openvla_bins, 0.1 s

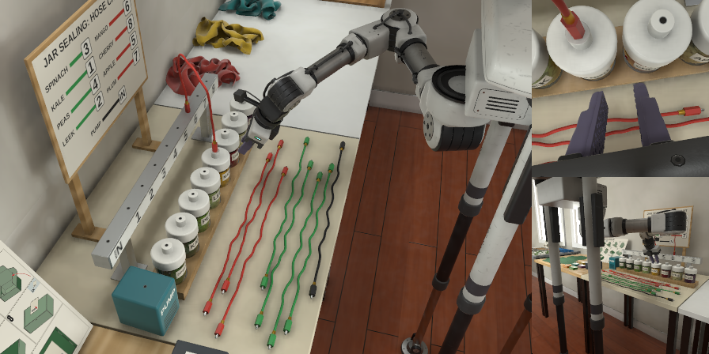R -55 -85 1476, -45 48 75, 21 -76 61, 26. Base. Camera 1896, 0 -73 -69

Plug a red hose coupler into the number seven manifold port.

133 126 136 131 135 107 61 128 128 128
